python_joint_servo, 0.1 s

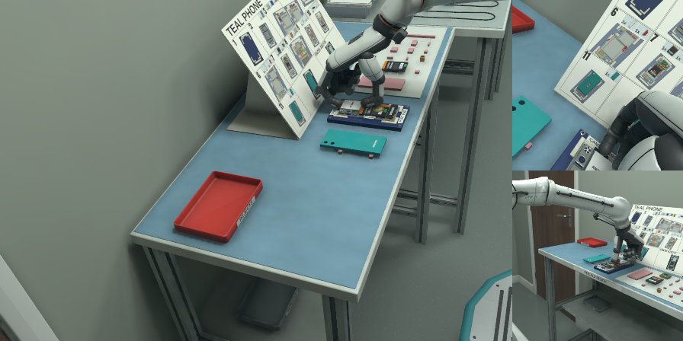R joints 14 3 99 9 57 -45, 631 -40 12, -4 12 -99, 99 13 -3, 25, tips 24 34 154, 24 99 157, 9 62 106, -14 57 94, -30 55 85. Torso joints 281. Base. Camera 300 976 710, 41 -66 -63, -90 -41 -15
arm.servo_j([0.240, 0.048, 1.731, 0.154, 0.995, -0.792])
arm.gripper.move(0.025)
arm.move_thumb(0.024, 0.034, 0.154)
arm.move_index(0.024, 0.099, 0.157)
arm.move_middle(0.009, 0.062, 0.106)
arm.move_ring(-0.014, 0.057, 0.094)
arm.move_little(-0.030, 0.055, 0.085)
torso.move(0.281)
base.move(0.000, 0.000, 0.000)

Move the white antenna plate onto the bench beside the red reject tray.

arm.servo_j([0.240, 0.047, 1.734, 0.158, 0.991, -0.793])
arm.gripper.move(0.006)
arm.move_thumb(0.025, 0.044, 0.152)
arm.move_index(0.026, 0.090, 0.154)
arm.move_middle(0.009, 0.062, 0.103)
arm.move_ring(-0.014, 0.057, 0.091)
arm.move_little(-0.030, 0.055, 0.082)
